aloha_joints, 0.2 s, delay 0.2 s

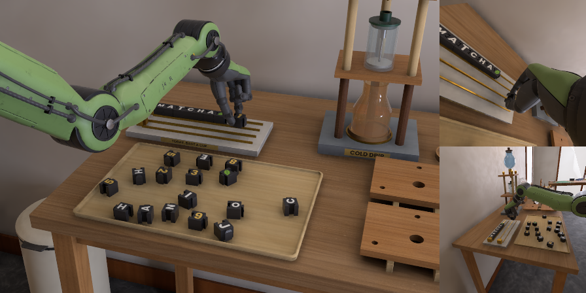R joints 42 9 63 -67 -12, 704 -269 69, 1 -24 -97, 100 7 -1, 9, tips 15 30 124, 15 63 125, 6 44 63, -10 42 57. Torso joints 682. Base. Camera -245 -778 596, 76 44 -49, 50 -87 0
[0.738, 0.150, 1.092, -1.167, -0.212, 0.09, 0.015, 0.030, 0.124, 0.015, 0.063, 0.125, 0.006, 0.044, 0.063, -0.010, 0.042, 0.057, 0.682, 0.000, 0.000, 0.000]

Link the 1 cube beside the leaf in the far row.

[0.934, 0.076, 0.701, -0.954, -0.309, 0.00, 0.016, 0.044, 0.120, 0.017, 0.050, 0.120, 0.006, 0.045, 0.062, -0.010, 0.043, 0.056, 0.682, 0.000, 0.000, 0.000]
